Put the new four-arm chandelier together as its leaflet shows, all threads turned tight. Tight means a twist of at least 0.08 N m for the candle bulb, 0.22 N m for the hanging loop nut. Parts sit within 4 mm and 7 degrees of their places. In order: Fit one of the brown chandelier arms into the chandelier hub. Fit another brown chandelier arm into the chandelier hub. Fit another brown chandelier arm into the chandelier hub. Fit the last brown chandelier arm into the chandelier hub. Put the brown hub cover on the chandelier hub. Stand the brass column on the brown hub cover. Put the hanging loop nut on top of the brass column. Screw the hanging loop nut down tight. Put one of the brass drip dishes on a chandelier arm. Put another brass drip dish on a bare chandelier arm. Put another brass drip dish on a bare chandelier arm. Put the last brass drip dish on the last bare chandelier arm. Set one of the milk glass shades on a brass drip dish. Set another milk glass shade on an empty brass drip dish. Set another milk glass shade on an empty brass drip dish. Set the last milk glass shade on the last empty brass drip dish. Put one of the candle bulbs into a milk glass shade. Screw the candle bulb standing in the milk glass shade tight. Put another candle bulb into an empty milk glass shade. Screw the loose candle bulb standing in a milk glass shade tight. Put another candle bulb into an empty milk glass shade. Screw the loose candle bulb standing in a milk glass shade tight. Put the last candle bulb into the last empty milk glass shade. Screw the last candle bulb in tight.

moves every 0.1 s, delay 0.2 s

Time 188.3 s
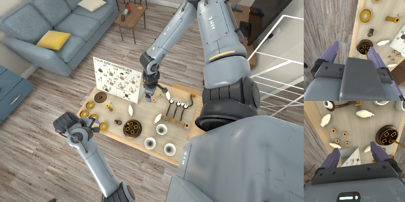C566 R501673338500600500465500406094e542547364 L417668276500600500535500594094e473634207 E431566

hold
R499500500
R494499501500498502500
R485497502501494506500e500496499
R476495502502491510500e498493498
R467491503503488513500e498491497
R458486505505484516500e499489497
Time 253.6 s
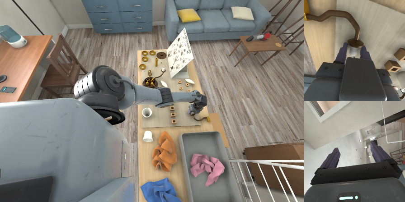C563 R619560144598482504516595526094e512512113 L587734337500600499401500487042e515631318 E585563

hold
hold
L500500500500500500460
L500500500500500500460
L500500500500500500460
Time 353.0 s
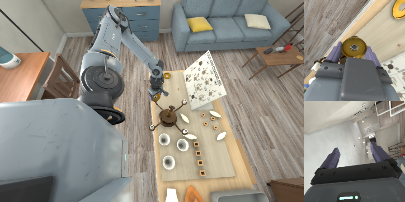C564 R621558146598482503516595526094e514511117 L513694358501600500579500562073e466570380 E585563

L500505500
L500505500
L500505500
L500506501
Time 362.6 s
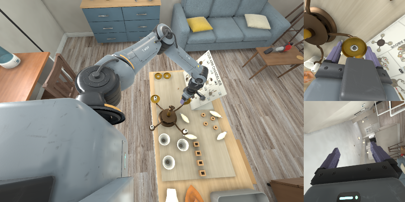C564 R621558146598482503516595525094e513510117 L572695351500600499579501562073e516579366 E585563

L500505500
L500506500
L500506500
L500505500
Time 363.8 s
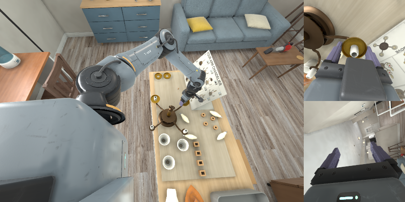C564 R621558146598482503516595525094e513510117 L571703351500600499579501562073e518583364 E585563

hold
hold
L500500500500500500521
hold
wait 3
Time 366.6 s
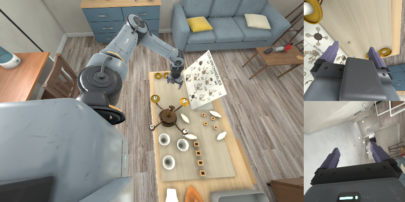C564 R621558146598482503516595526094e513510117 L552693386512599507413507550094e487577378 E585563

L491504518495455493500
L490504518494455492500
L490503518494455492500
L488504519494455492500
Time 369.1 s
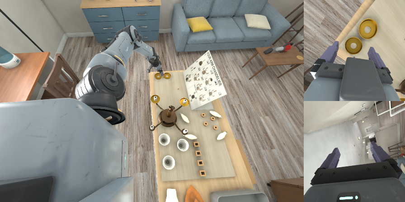C564 R621558147598482503516595526094e514510117 L524711436528594519555500417094e480588377 E585563

L499523500
L500517499
L500509500
hold
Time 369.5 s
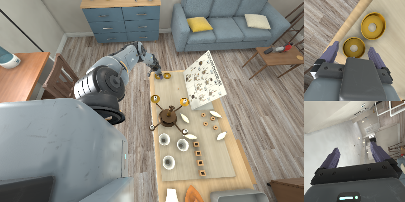C564 R621558146598482503516595525094e514510117 L524723435528594519555500417094e485602371 E585563

hold
hold
L500500500500500500460
L500500500500500500460
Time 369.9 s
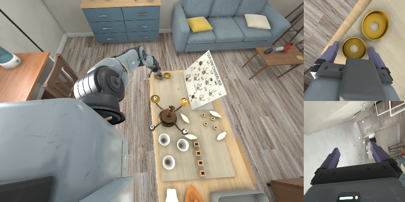C564 R621558146598482503516595526094e514510117 L524725435528594519555500417094e486605369 E585563

L500500500500500500460
hold
L500500500500500500460
L500500500500500500490
L500497500500500500490
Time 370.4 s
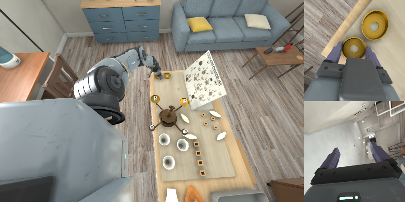C564 R621558146598482503516595525094e514510117 L524725435528594519555500417073e486605369 E585563

L500485501500500500490
L500469501
L499454496500501501500
L498448486500504502500
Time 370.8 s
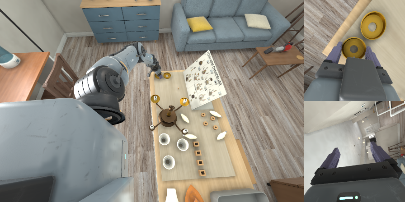C564 R621558146598482503516595525094e514510117 L524721435528594519555500417073e485601371 E585563

L496455470500511504500
L495466454501518506500
L494475446501525508500
L493480446501530510500
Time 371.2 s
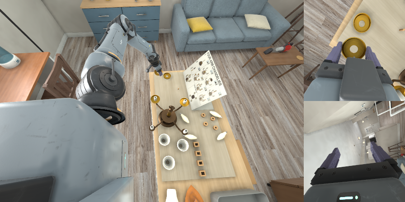C564 R621558146598482503516595526094e514510117 L523700426526595518546504411073e472577379 E585563

L494483448501533510500
L494484450500536510500
L494485452499538510500e489492499
L494486454499538509500e491496499
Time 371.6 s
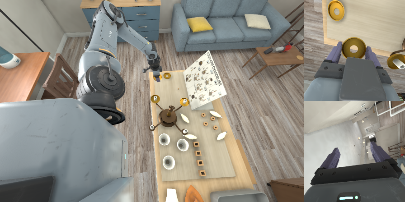C564 R621558146598482503517595526094e514510117 L520691402519598510500510400073e462566380 E585563

L494487454498539508500
L494488454497539507500
L494490455496539506500
L493492455495539505500
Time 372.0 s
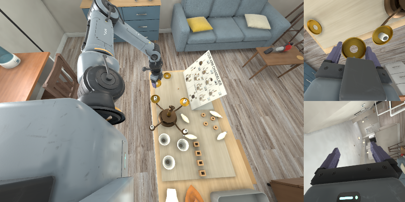C564 R621558146598482503516595525094e513510117 L517685382509600500444505417073e458563379 E585563

L493494454494539504500
L494496453493539504500
L494498452492538503500
L494500451491537501500
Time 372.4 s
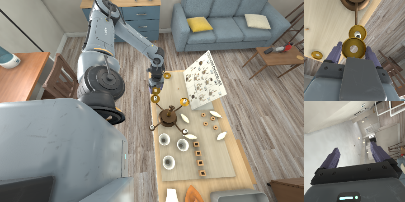C564 R621558146598482503517595526094e513510117 L514682362499599490407495464073e460562379 E585563

L493502450491536500500
L493504447490535500500
L493505444490532499500
L493505443491527498500
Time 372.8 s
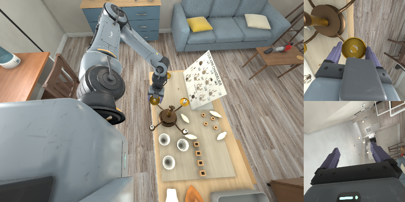C564 R621558146598482503517595526094e514510117 L511682340488597481402492520073e466567380 E585563

L493505445493521499500
L494506448495514499500e528523495
L495508454497508499500e527521494
L496509462
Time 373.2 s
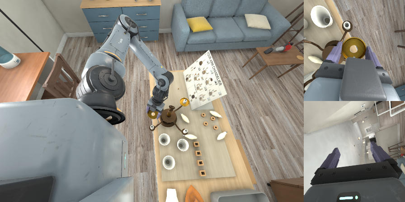C564 R621558146598482503517595525094e514510117 L507684315481595474417499556073e477577379 E585563

L496512472499501500500
L498514481
L499509491
hold
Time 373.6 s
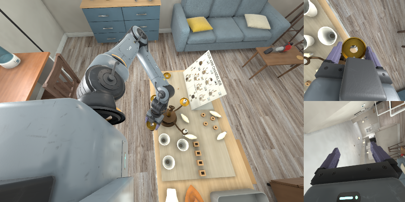C564 R621558146598482503517595525094e514510117 L505689300481594473420501560073e487587376 E585563

L500500500
hold
L500500500
L500502501
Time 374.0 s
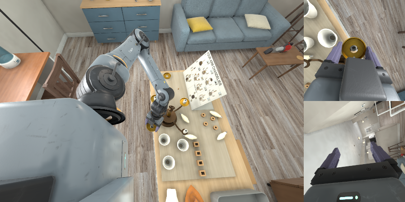C564 R621558146598482503516595526094e514510117 L506691299481594473420501560073e489590375 E585563

L500504501
L500506500
L500506500
L500505500
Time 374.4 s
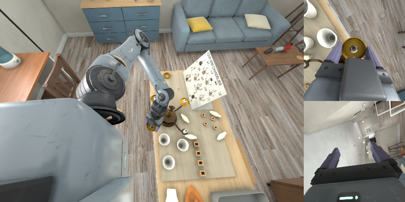C564 R621558146598482503516595525094e514510117 L506692299481594473420501560073e489590375 E585563

L500505500
L500506500
L500506500
L500505500
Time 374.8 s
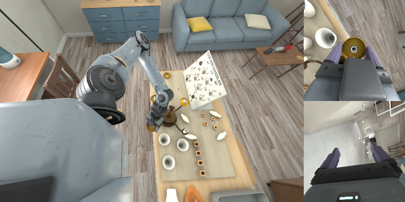C564 R621558146598482503516595525094e514510117 L505695299481594473420501560073e489591374 E585563

L500505500
L501505500
L501505500
L500506500
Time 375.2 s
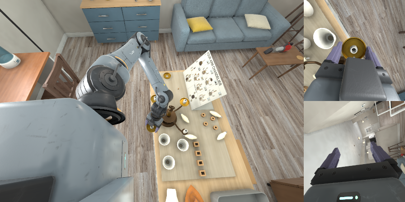C564 R621558146598482503516595525094e514510117 L505697299481594473420501560073e490592374 E585563

L500506500
L500505500
L500505500
L500506500
